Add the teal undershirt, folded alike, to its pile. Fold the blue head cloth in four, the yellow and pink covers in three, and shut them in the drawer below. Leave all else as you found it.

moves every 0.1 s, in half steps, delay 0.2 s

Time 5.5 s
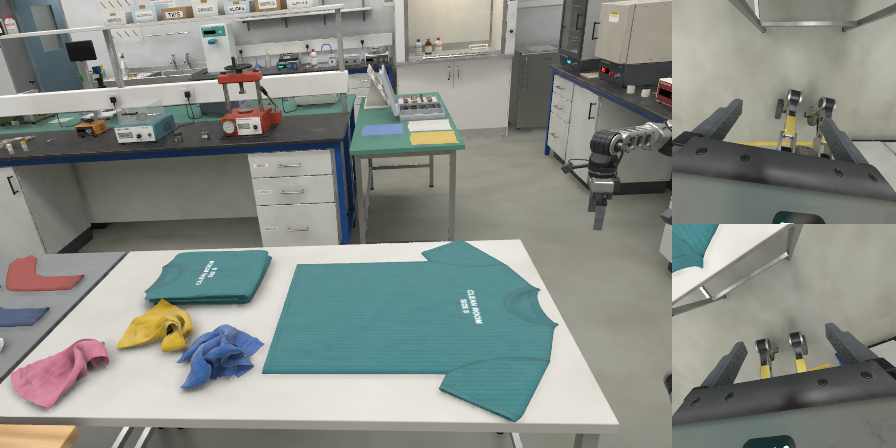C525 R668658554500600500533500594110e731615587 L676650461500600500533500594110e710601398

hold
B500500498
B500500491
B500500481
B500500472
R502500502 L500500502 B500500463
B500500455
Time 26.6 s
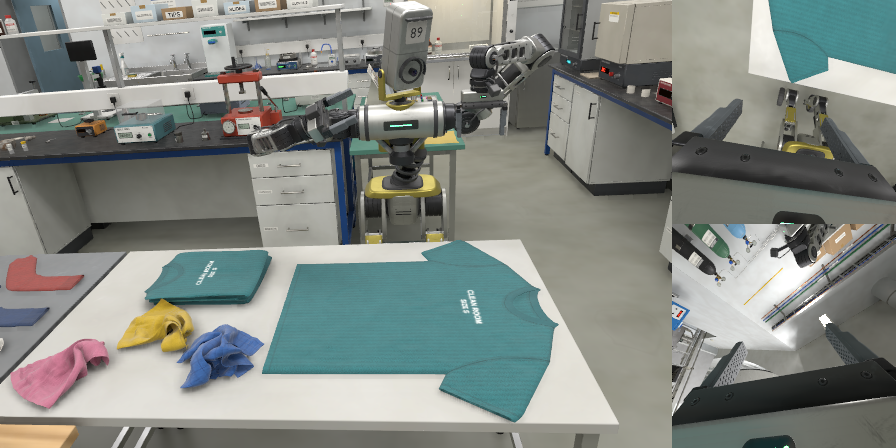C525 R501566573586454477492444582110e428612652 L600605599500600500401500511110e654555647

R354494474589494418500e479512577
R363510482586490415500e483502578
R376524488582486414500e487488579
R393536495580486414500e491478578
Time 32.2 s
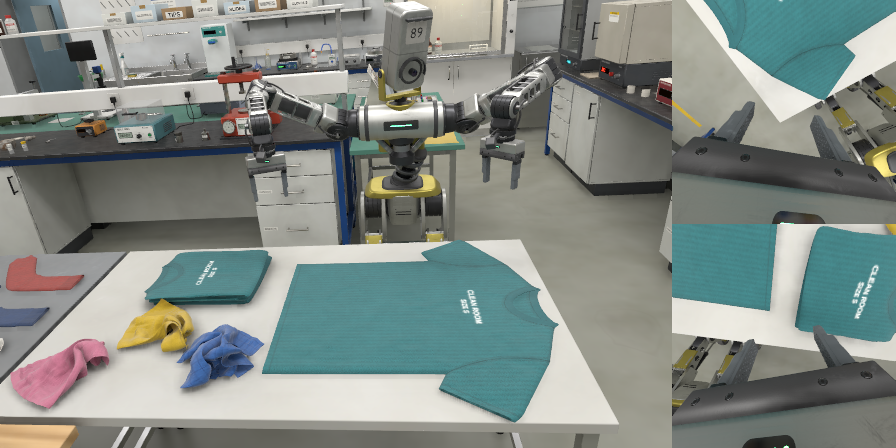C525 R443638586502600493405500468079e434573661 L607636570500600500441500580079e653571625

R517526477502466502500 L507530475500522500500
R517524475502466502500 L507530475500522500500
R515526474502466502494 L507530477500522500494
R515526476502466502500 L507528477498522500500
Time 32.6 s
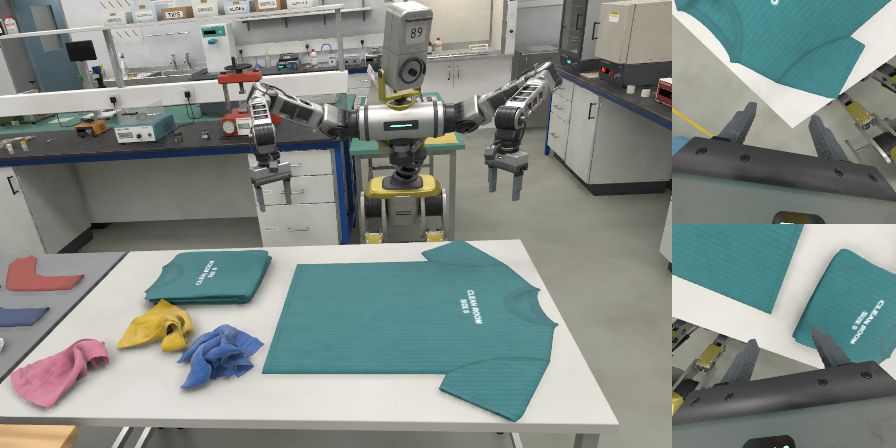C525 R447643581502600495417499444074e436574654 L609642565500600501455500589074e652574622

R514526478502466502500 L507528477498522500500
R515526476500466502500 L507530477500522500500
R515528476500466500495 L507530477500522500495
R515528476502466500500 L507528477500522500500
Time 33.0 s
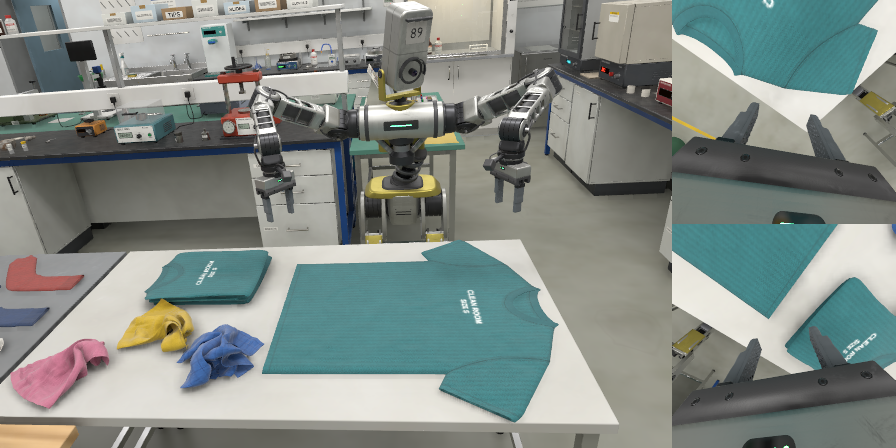C525 R450649576502600496434498425068e438577647 L610648560500600500470500595068e650577618

R516528479502466502500 L507528477500522500500
R516526479502466502500 L509530477500522500500
R514526478502466502495 L508530479500522500495
R515528476502466502500 L506530479500522500500
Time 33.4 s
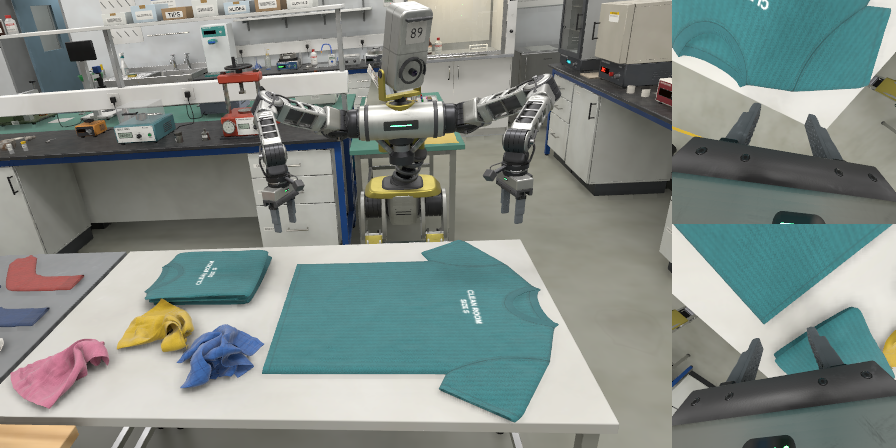C525 R453654572502600498452499412063e440579642 L612654556500600500484500599063e649580615

R513528476502466502500 L506530479498522500500
R512526480500468502500 L506526481498520500500
R511522484500474502497 L505522485500516500497
R509516487500480500500 L502516488500512500500
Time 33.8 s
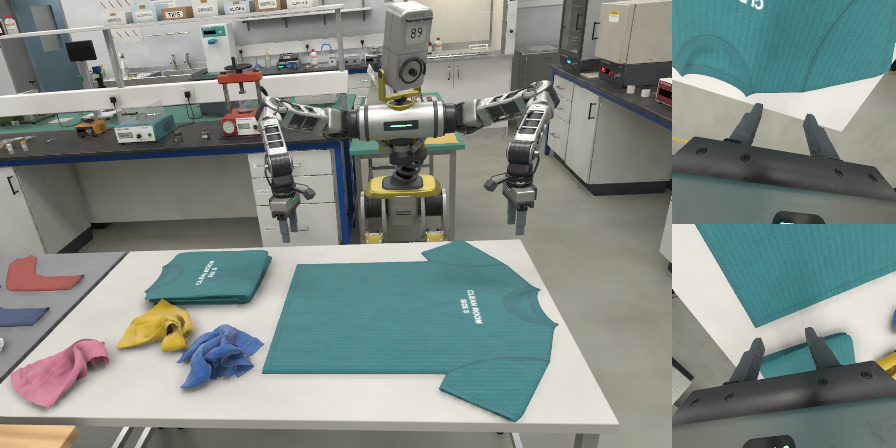C525 R456660567500600500476500403058e444583635 L613660551500600500501500600058e647584612

R506512491500486500500 L502512490500510500500
hold
R500502500500498500500 L502502500
hold
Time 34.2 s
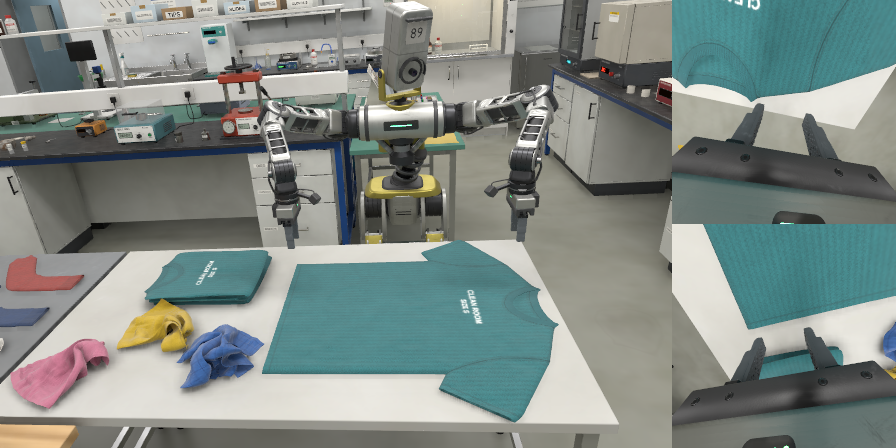C525 R457664564500600500490500401055e446585632 L614663549500600500510500600055e645587610

hold
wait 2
L504496501500498502500
L512492500498494502500
L518488501498492502500
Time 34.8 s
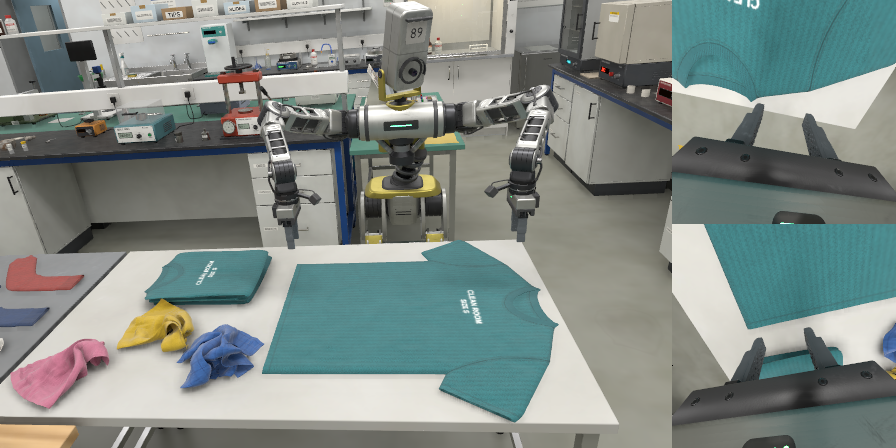C525 R457664564500600500490500401055e446586632 L614664549500600500510500600055e645587610

L524484503498490502500
L528480503495486503500e519482520
L533478506495484503500e520478524
L537476509495482505500e523480527
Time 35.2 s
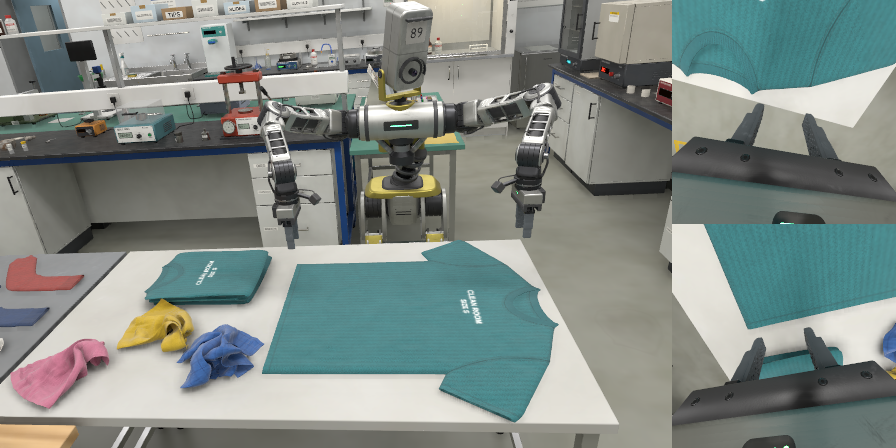C525 R457664564500600500490500401055e446586632 L618661549499600498503502600055e648586612

L540476512497478506500e528484532
L542474514497476507500e532486537
L543474519496474511500e534486543
L542476523495472513500e537488550
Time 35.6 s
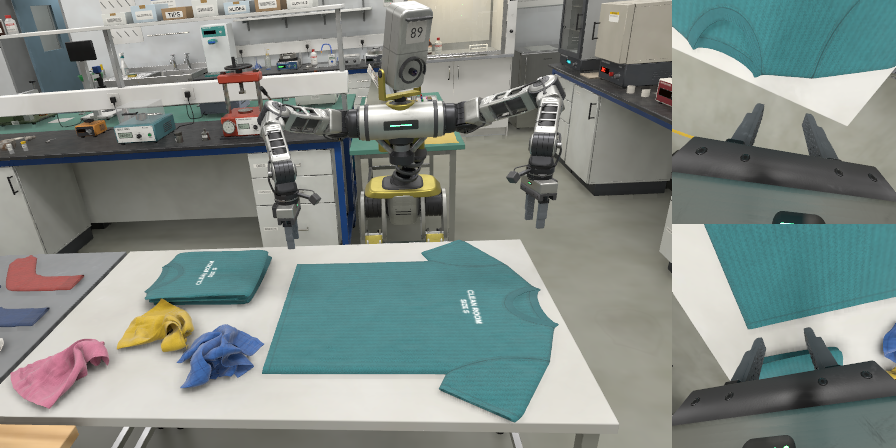C525 R457664564500600500490500401055e446585632 L628655552495600494486506599055e655581620

L540478524495470515500e537494550
L537480528495470517500e539498552
L533482529496470520500e538502556
L529486530498470520500e536510556
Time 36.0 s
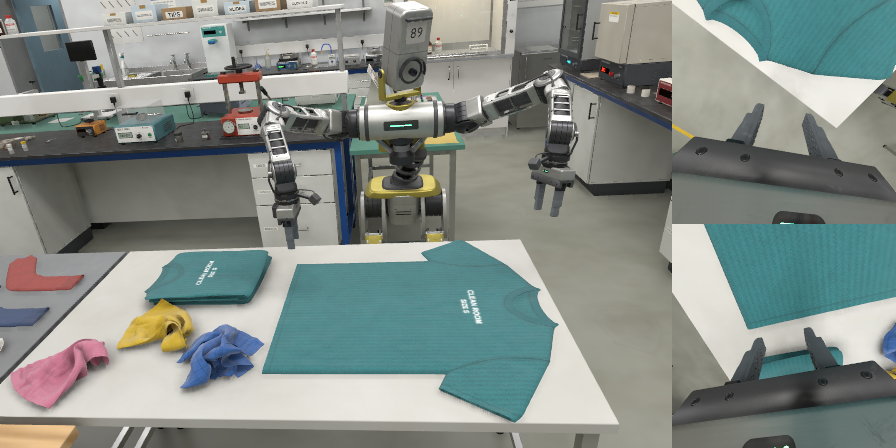C525 R457664564500600500490500401055e446586632 L635650556487598488467507594055e662580629

L527490530498470522500e536516556
L525490527497472524500e534520556
L524492525498474522500e529524550
L524494521498478520500e525528548
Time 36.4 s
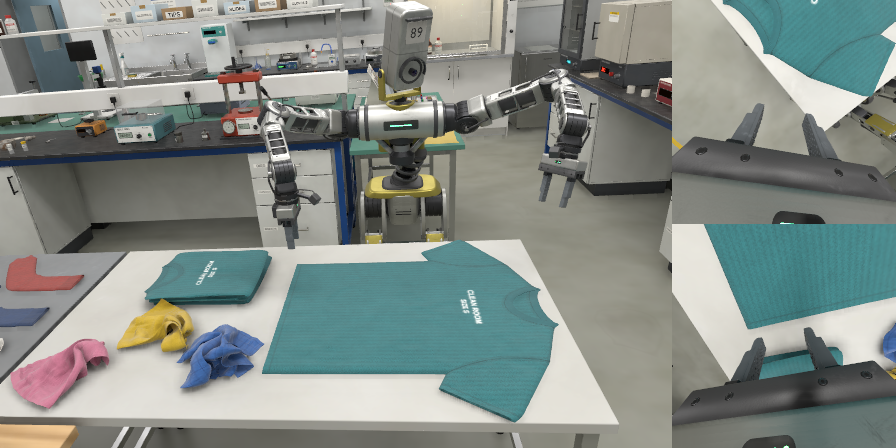C525 R457664564500600500490500401055e446586632 L642647562474595481446502584055e670582641

L525496517497480518500e523532541
L528498514497482516500e519534536
L528502512497484514500e516536532
L527508507498486512500
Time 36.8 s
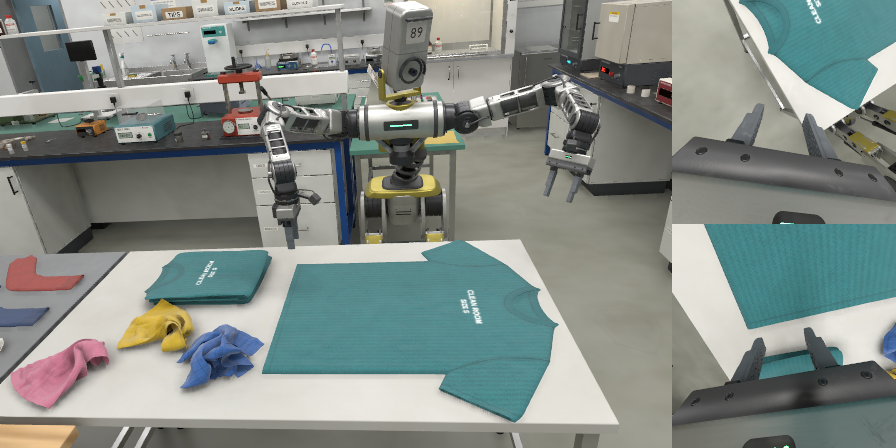C525 R457664564500600500490500401055e446586632 L648646567463589473432494573055e677590653

L522514504498490512500
L514524503500494512500e509546514
L504534503502496513500e508558502
L494546499502502511500e503560493
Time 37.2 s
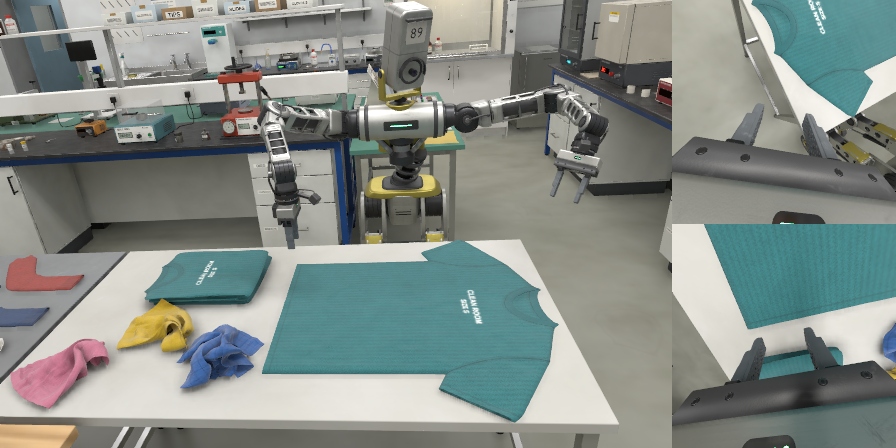C525 R457664564500600500490500401055e446586632 L652649568457585469427488567055e679599658

L482554497502506511500e499558485
L471562494504512509500e494564476
L459564492505516505500e490554466
L445560487506522503500e484546454
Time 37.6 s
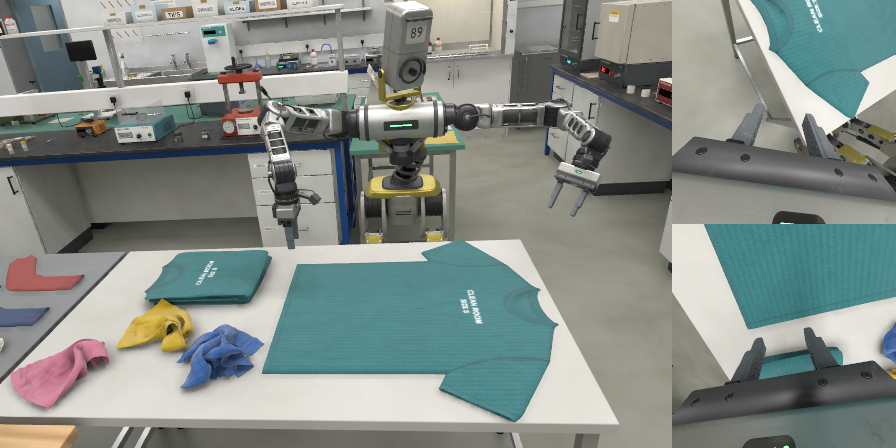C525 R457664564500600500490500401055e446586632 L650659568450582471430482569055e680608656

L438556486504526501500e480544447
L432552483502528498500e476534444
L432544483503530494500e473524442
L432534481502530492500e471514441
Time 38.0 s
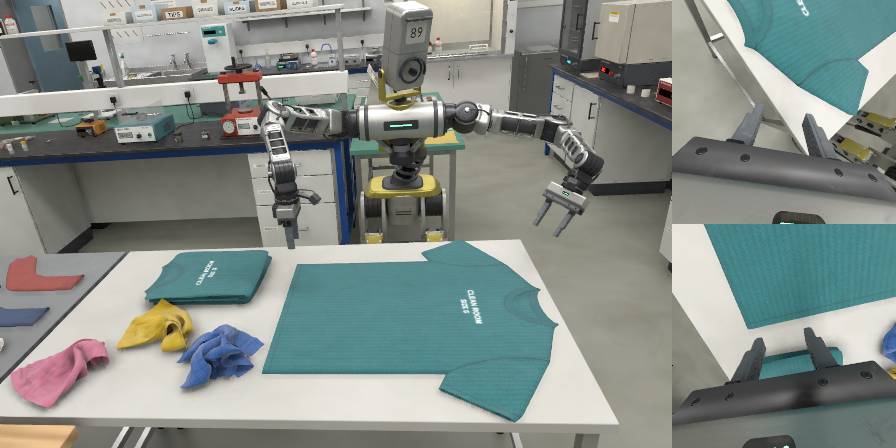C525 R457664564500600500490500401055e446586632 L638671565445582483443478579055e676620647

L434526481500530490500e469506441
L441518480499532485500e466500443
L447512479497532483500e466490444
L453506481496530481500e466480444
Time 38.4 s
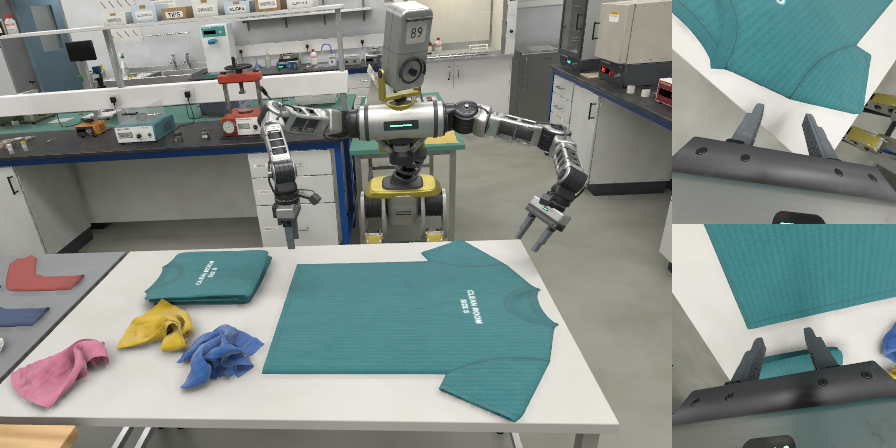C525 R457664564500600500490500401055e446585632 L623678561448585497461480590055e670623634

L463500479496528481500e465478448
L472494478496528479500e463474450
L478490477494526478500e466468457
L484486479492524478500e468470463
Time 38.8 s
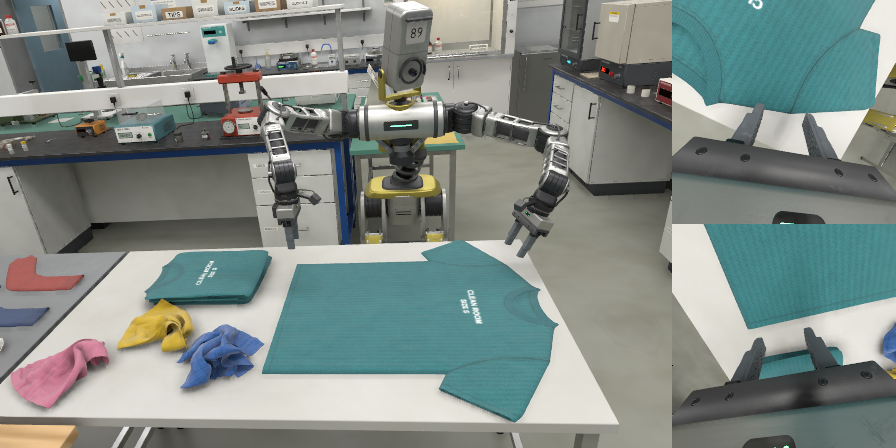C525 R457664564500600500490500401055e446586632 L614679557461592505480487597055e662620622

L490484478492520478500e473468472
L496482477494518478500e472466474
L500480478494516478500e474468477
L502480480494514480500e478470479
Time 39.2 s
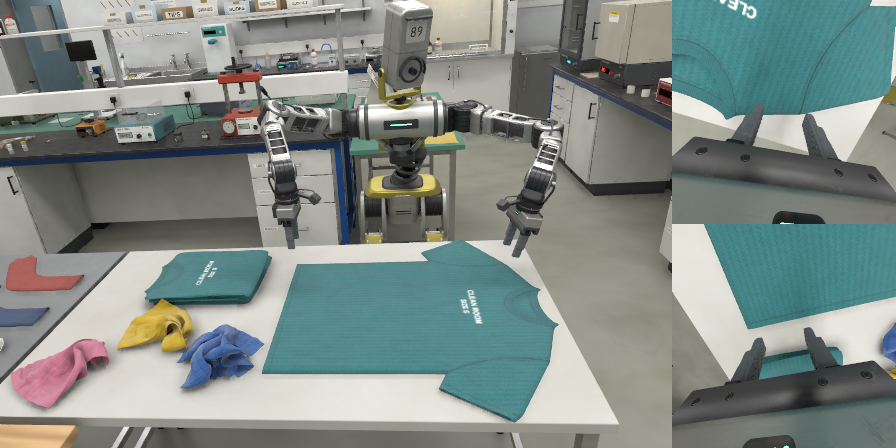C525 R457664564500600500490500401055e446585632 L611676552477597505496494600055e655613614

L503480482495512483500e478470486
L507480483495510485500e480470486
L507482485494508487500
L506484489496506489500
